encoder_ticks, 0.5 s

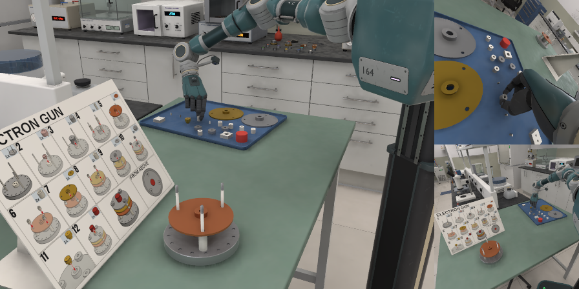R joints 62 92 -101 56 145 -83 -135, 262 -608 26, 0 0 -100, 15 99 0, 3, tips 15 33 124, 16 59 125, 6 44 67, -10 40 59, -21 41 53. Torso joints 750. Base. Camera 805 635 523, -40 -82 -41, -90 44 -1
2756,3090,896,2686,3696,1109,517,3,15,33,124,16,59,125,6,44,67,-10,40,59,-21,41,53,750,0,0,2048

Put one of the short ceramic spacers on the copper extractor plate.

2836,3181,1022,2795,3573,1012,659,0,16,43,121,18,49,122,7,45,63,-10,41,57,-21,41,52,750,0,0,2048
